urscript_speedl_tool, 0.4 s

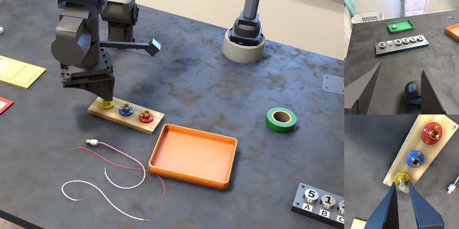R -90 663 818, -1 100 1, 29 1 -96, 23. L 470 600 686, -57 42 -71, -71 19 68, 75. Camera 705, 4 66 75, 100 -6 0

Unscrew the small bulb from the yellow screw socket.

speedl(in_tool([-0.005, 0.002, -0.002, -0.01, 0.01, 2.05]), a=5) # right
rq_move(188) # right
speedl(in_tool([0.000, 0.000, 0.000, 0.00, 0.00, 0.00]), a=5) # left
rq_move(0) # left
